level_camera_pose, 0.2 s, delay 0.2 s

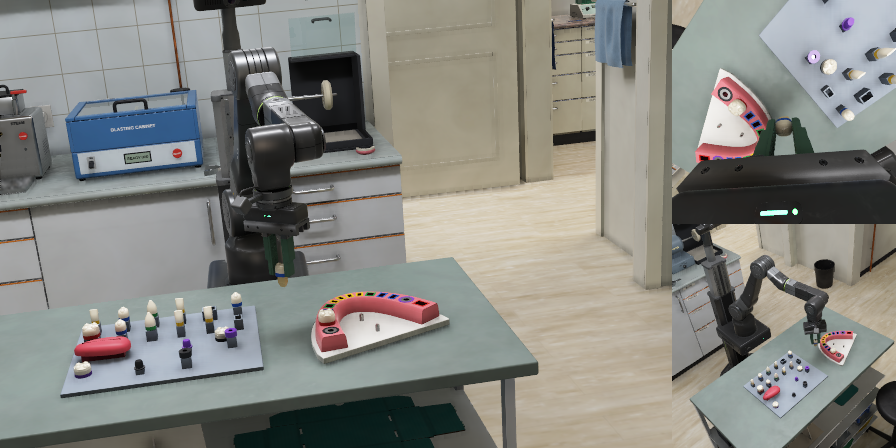R -146 555 1528, 0 100 0, -87 0 49, 22. Base. Camera 1567, -3 30 95, 100 8 0
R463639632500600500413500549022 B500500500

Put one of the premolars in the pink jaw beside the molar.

R478640627500600500400500505000
